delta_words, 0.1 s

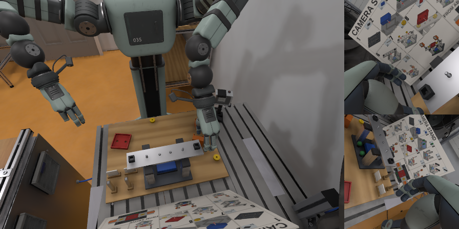R -304 412 354, -1 100 0, 67 1 -74, 44, tips 12 11 105, 20 68 106, 6 68 105, -8 34 55. L 97 470 304, 1 100 0, -31 1 95, 53, tips 13 -7 105, 20 -73 106, 5 -72 106, -8 -34 55. Base. Camera 635, 0 75 66, 100 0 0

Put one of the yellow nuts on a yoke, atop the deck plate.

R right 0 open 1t500500500i500500500m500500500r500500500 L right 49 down 16 away 9 ccw 2 close 7t500499500i500500499m500501499r500500500 B500500500
